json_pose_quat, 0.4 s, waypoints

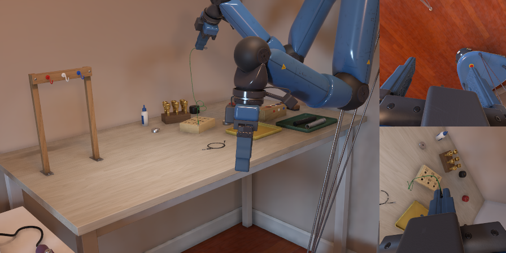R 556 -248 1168, 43 -49 -76, 26 -74 62, 3. L 352 451 982, 8 7 -99, 0 -100 -7, 94. Base. Camera 295 1309 1300, 19 -94 -27, -98 -18 -5
{"right": {"position": [0.556, -0.248, 1.168], "rotation": [0.304, 0.917, 0.196, 0.170], "gripper": 0.003}, "left": {"position": [0.352, 0.451, 0.982], "rotation": [0.036, -0.998, 0.000, -0.042], "gripper": 0.094}, "base": [0.000, 0.000, 0.000]}

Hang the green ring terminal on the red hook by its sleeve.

{"right": {"position": [0.597, -0.139, 1.168], "rotation": [0.383, 0.802, 0.452, 0.076], "gripper": 0.000}, "left": {"position": [0.351, 0.451, 0.982], "rotation": [0.030, -0.999, 0.000, -0.036]}}
